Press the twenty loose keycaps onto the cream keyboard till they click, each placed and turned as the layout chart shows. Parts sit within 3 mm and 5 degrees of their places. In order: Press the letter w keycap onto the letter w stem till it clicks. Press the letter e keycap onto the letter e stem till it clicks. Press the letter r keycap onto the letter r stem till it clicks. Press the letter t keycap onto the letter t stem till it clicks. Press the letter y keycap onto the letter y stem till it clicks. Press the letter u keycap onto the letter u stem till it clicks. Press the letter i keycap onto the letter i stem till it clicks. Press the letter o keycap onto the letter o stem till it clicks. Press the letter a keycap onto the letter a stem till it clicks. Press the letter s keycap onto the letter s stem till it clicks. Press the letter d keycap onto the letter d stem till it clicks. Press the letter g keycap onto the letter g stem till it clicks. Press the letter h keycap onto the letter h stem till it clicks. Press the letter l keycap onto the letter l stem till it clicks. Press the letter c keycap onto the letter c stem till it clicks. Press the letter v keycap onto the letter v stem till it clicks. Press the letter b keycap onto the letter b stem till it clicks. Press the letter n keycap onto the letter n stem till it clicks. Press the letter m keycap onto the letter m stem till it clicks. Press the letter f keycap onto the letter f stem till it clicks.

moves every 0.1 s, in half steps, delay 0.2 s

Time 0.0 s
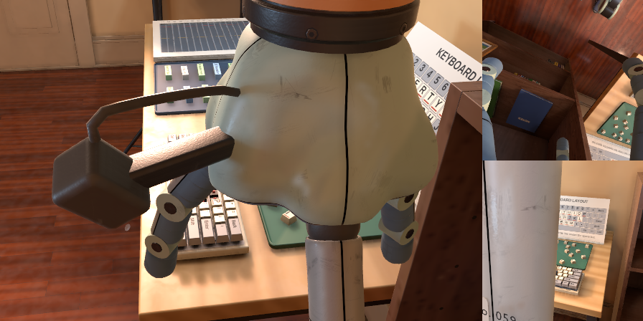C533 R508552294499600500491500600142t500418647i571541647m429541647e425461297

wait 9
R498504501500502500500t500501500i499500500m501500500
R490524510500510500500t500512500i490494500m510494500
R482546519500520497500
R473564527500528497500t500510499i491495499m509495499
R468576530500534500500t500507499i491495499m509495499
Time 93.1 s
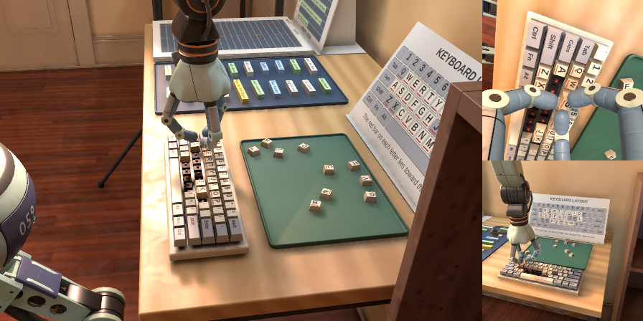C533 R484607427500600500600500495015t500485631i515506632m486507633e440470412

R498518501
hold
R500504500501500502500
hold
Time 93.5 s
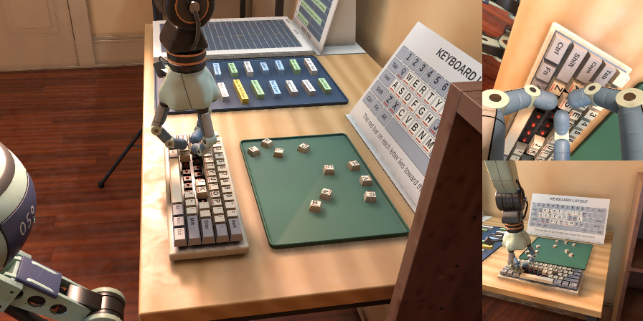C533 R479612428500600500599500513015t500485631i515506632m486507633e442471413

hold
hold
Rt500499500i498501498m502500498
Rt500496501i501503499m499502499
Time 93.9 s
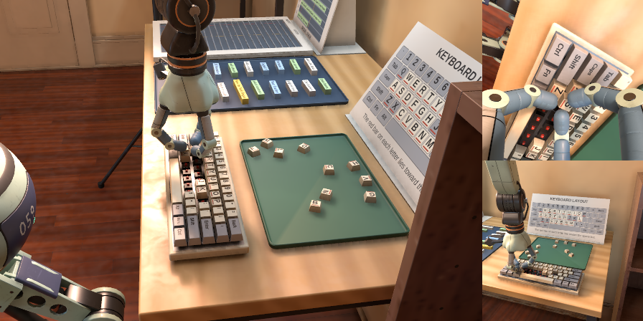C533 R479613428499600500599501513015t500485631i515506632m486507633e443472413

Rt500494501i503504500m496504500
Rt500495501i504504501m495504501
Ri503502501
Rm498501500
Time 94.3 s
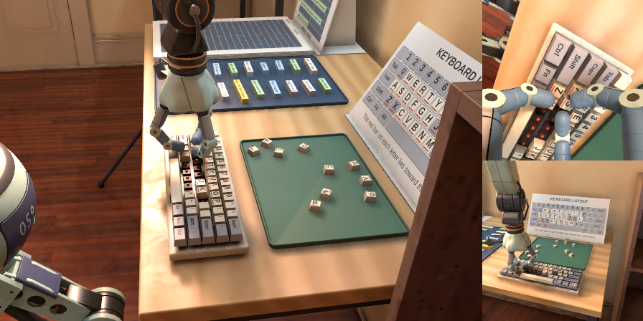C533 R479613428499600500599501513022t500480632i516509632m484509632e443472413

hold
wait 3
R500496500
R500492500
hold
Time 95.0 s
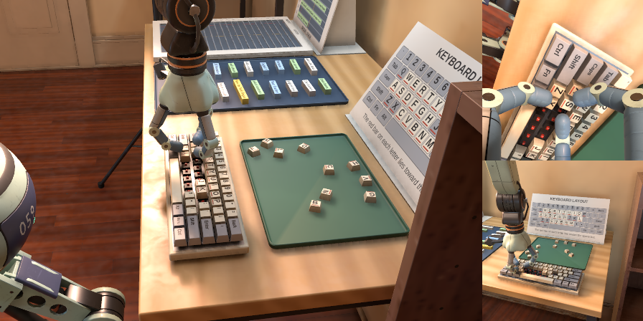C533 R479613428499600500599501513027t500479632i518511633m481511632e443472413

hold
hold
R503500500t500506500i496497500m504498500
R506500501
R506500501i496497500m504498500
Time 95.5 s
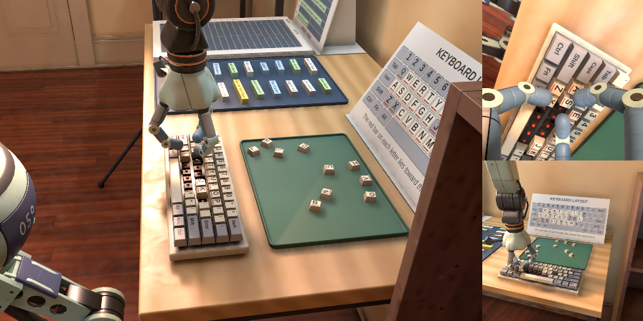C533 R479612428499600500599501513027t500479632i518511633m481511632e442471413

R506500501t500504500i495498500m504498500
Rt500503500i495498500m504498500
R503500500t500504500i495498500m504497500
R503500500t500504500i496497500m504497500
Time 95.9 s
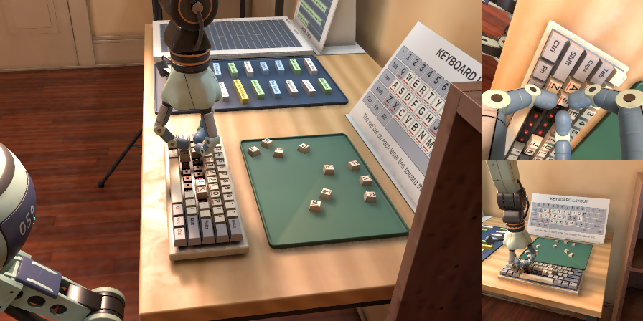C533 R480612428499600500599501513014t500486633i513507633m486508633e443471413

R503504500t500504500i496497500m504497500
R500506500t500504500i496497500m504498500
R500508500t500505500i495497500m505498500
R500512500t500505500m505498500
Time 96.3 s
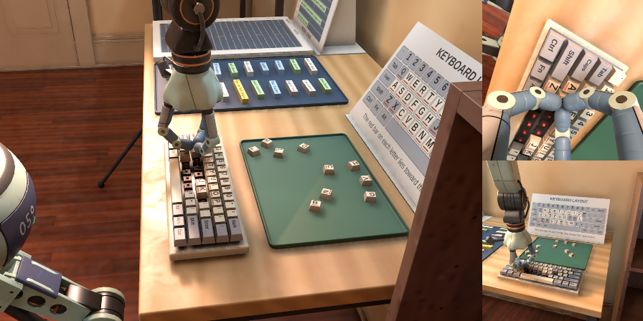C533 R481612428499600500599501513005t500490633i508505633m490505633e443472413

R499516498t500501499i498499499m501499499
R500522500t500504497i494497496m505497496
R500526500t500506496i491495494m508495494
R499526498t500508496i489494493m510494494
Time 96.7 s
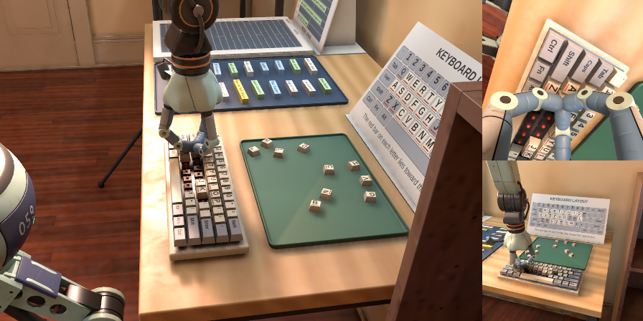C533 R481613428500600500599500513000t500492632i507504632m493504632e444472414

R499520498t500507497
R499502498498500501500
R499488498
R499486498
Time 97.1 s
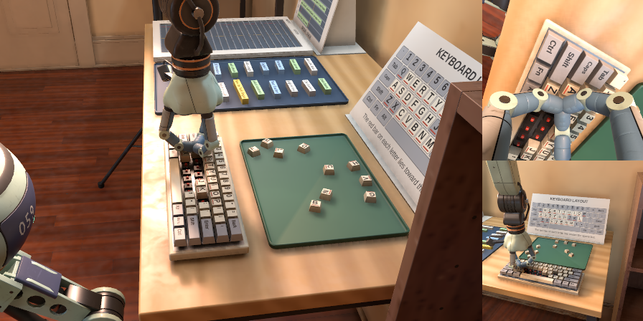C533 R481613428500600500599500513000t500493631i506503631m494503631e444473414

hold
hold
hold
hold
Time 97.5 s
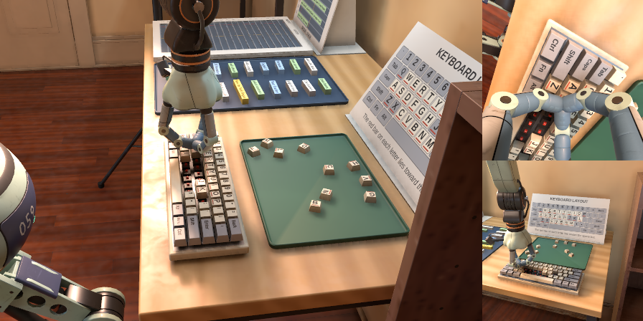C533 R481611428499600500599501513000t500493632i505503632m494503632e443471413

R511480504500506500500
R527464509501514502500t500503497i494496494m505497495
R558466515501530502500t500494499i504503498m496502498
R588478524500546500500t500486501i513508500m488507501
R604490532500554500500t500484503i514509501m486508502
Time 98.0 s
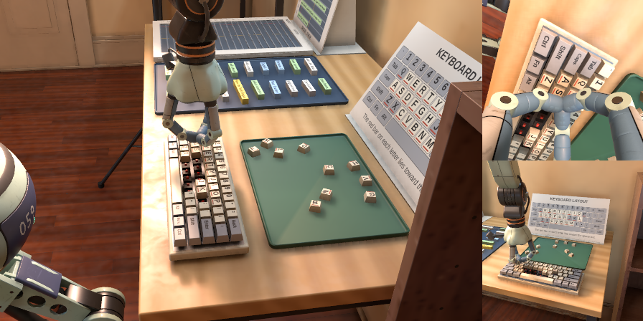C533 R483609429499600500600501510000t500493632i505503632m494503632e441470413

R609498534499558498500t500489501
R609506531499558498500m495503501
R606514531499556498500t500500499i502501500
R596528528500550497500
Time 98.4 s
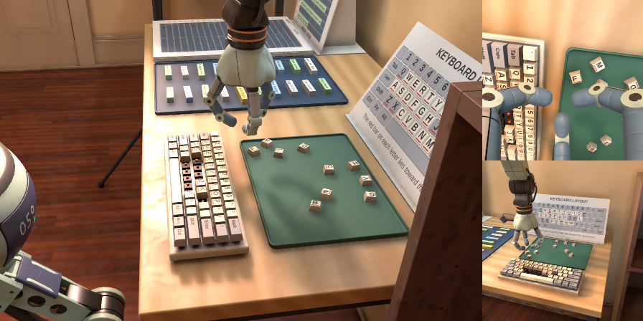C533 R505605435499600500595501470027t500477633i518511632m481510633e450477416

R583538524500542497500
R550542514502526499500
R519538505502510499500
R503524500
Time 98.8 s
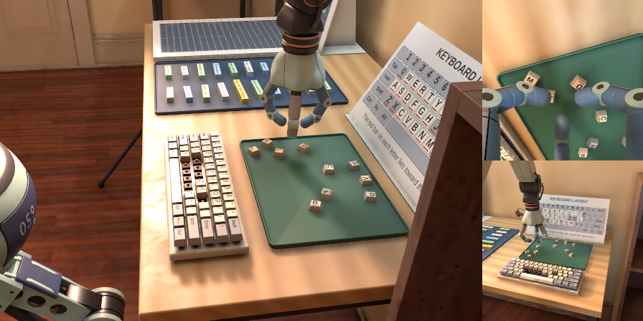C533 R525610441499600499578501437030t500477632i520512632m480511633e463490420

hold
hold
hold
R500512500t500505500i496497500m505498500
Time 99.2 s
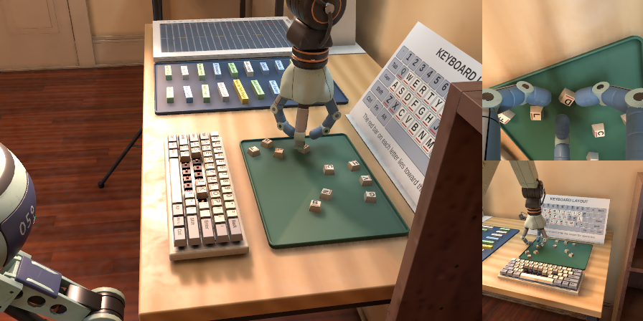C533 R528616442499600500575501433030t500477632i520512632m480511633e467494421

R500520500
R500516500t500505500
Rt500503500i496498500m505497499
Rt500503500i496498500
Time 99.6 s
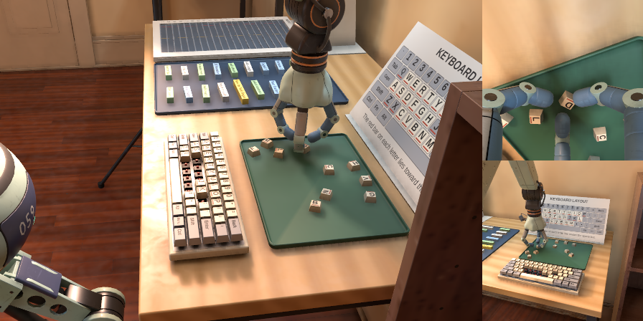C533 R528617442499600500575501434025t500480632i518511632m482510633e468495421

Rt500499500i499500500m501499500
Rt500501499i497498498m503498498
hold
Rt500502499i496498498m504498498
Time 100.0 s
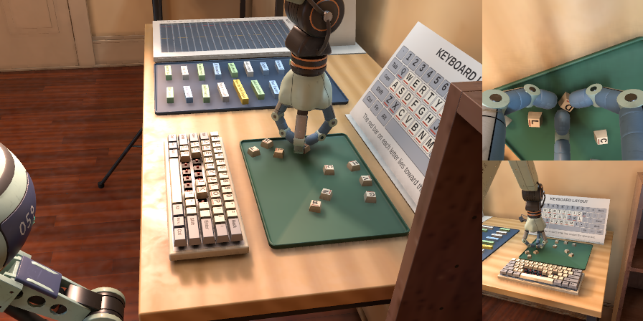C533 R528618442499600500575501434016t500484632i515508633m486507633e468496421

Rm504499498
Ri496499498
hold
hold
